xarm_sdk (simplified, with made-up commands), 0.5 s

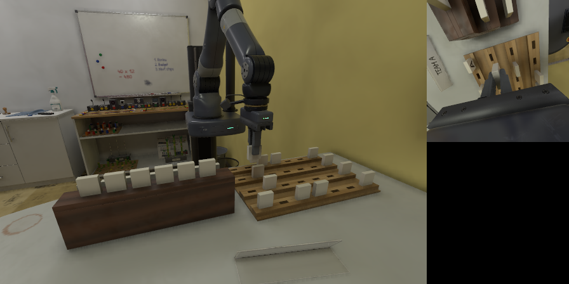R 518 65 150, 0 0 -100, -100 -9 0, 12. Base. Camera 1018 -149 359, -93 17 -32, 19 98 -3
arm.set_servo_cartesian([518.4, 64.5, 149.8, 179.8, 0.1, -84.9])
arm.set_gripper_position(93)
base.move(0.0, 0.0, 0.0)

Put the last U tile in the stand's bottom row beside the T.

arm.set_servo_cartesian([489.0, -57.2, 161.3, 179.7, 0.1, -84.9])
arm.set_gripper_position(2)
